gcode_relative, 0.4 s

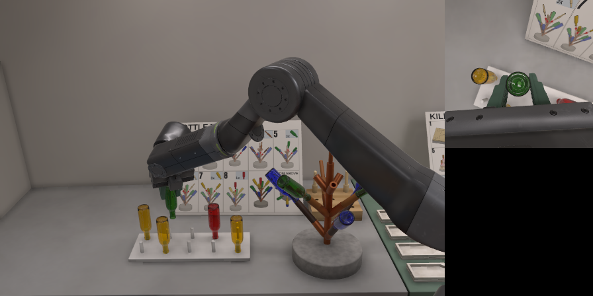R 848 14 152, 44 -22 -87, -45 -89 0, 32. Base. Camera -10 685 712, 64 -67 -37, -73 -68 -5

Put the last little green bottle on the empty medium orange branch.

G91 G1 X-33.3 Y-80.5 Z31.0 A5.8 B5.2 C-1.2 S0.3
